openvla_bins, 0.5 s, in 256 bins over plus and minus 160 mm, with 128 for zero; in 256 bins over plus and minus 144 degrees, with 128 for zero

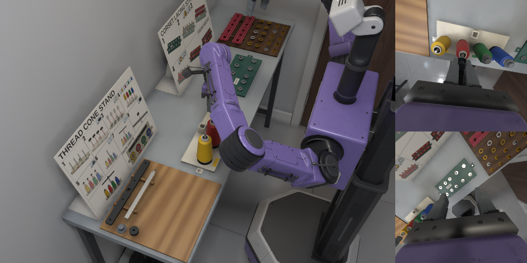R 228 -477 1522, -10 55 83, 79 -46 40, 64. L 51 -83 1312, -1 67 74, 38 -69 62, 16. Base. Camera 1131, 0 -66 -75

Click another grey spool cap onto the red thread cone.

128 128 128 128 128 128 174 128 129 129 128 128 128 27 128 128 128
